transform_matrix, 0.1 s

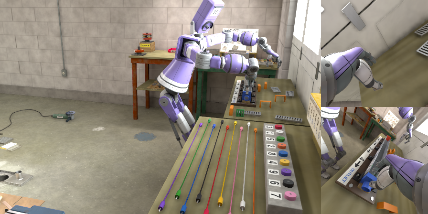R 455 -295 976, 1 4 -100, -5 100 4, 16, tips 15 31 125, 23 62 125, 7 61 126, -10 43 56. L 632 400 1031, 0 0 -100, -100 8 0, 67, tips 15 -6 124, 24 -88 126, 6 -88 126, -10 -40 66. Base. Camera 485 -2306 1499, -28 91 -31, 96 29 0
right matrix: -0.999 -0.053 0.006 0.455 -0.052 0.998 0.036 -0.295 -0.008 0.036 -0.999 0.976; gripper: 0.016; thumb: 0.015 0.031 0.125; index: 0.023 0.062 0.125; middle: 0.007 0.061 0.126; ring: -0.010 0.043 0.056
left matrix: -0.083 -0.997 0.003 0.632 -0.997 0.083 0.000 0.400 -0.001 -0.003 -1.000 1.031; gripper: 0.067; thumb: 0.015 -0.006 0.124; index: 0.024 -0.088 0.126; middle: 0.006 -0.088 0.126; ring: -0.010 -0.040 0.066
base: 0.000 0.000 0.000

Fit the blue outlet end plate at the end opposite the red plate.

right matrix: -0.999 -0.053 0.006 0.455 -0.053 0.998 0.037 -0.295 -0.008 0.036 -0.999 0.990; gripper: 0.028; thumb: 0.015 0.025 0.125; index: 0.023 0.067 0.125; middle: 0.007 0.069 0.126; ring: -0.010 0.041 0.061
left matrix: -0.083 -0.997 0.001 0.632 -0.997 0.083 -0.001 0.400 0.001 -0.001 -1.000 1.031; gripper: 0.068
